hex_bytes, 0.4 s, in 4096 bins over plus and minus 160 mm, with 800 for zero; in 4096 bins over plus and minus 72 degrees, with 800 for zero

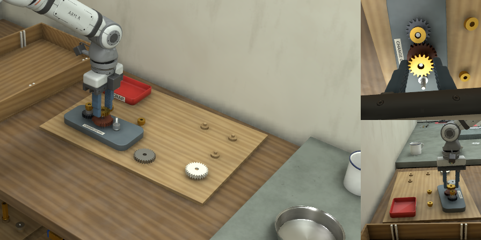R -134 866 1369, 0 100 0, 54 0 84, 38. Base. Camera 948, 5 54 84, 100 -9 0

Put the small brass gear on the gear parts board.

7F587B77F800800800BF6800800800
